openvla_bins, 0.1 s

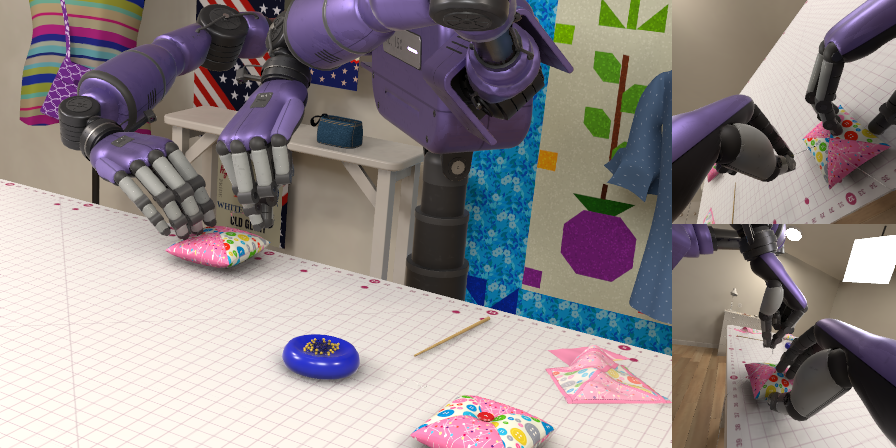R -262 -3 1978, 56 83 2, 39 -24 -89, 46, tips 26 46 218, 37 117 219, 6 118 219, -22 119 213, -48 123 191. L -135 -13 1882, 13 97 19, 50 -23 83, 0, tips 25 -70 218, 30 -87 219, 11 -76 127, -17 -70 113, -38 -69 101. Camera 672, 7 -95 -30

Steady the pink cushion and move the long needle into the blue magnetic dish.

128 128 128 128 129 128 69 128 128 128 128 128 128 128 128 128 128 128 128 128 128 128 135 126 114 128 128 128 0 128 128 128 128 128 128 128 128 128 128 128 128 128 128 128
